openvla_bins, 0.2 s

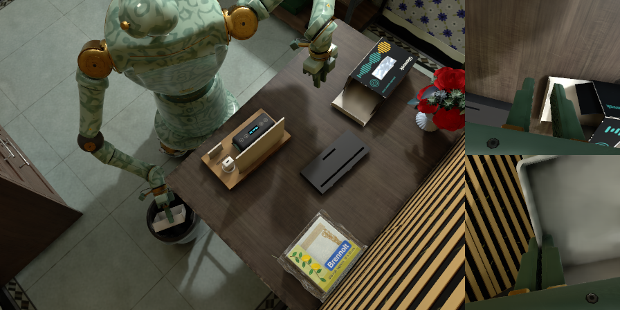R -260 275 1466, 34 94 10, -10 -7 99, 2. L 289 -243 1138, 21 50 84, 70 -68 23, 20. Base. Camera 1857, -6 -37 -93

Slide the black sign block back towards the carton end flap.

129 136 152 127 128 128 9 128 128 128 128 128 128 46 128 128 128
